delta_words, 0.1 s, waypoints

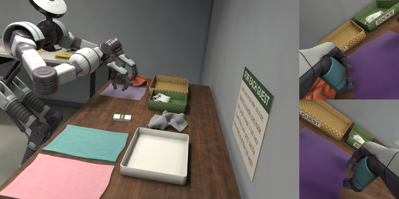R -143 535 1711, 2 100 0, 99 -2 -15, 34, tips 21 31 153, 30 85 155, 6 85 155. L -107 533 1944, 2 100 -1, -99 2 15, 34, tips 22 -31 153, 30 -85 154, 6 -85 154. Base. Camera 1402, 3 33 94, 100 -9 0

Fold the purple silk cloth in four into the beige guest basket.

R down 15 away 5 ccw 1 open 1t500500500i500500500m500500500 L down 15 tipaway 0 open 1t500500500i500500500m500500500 B500499500
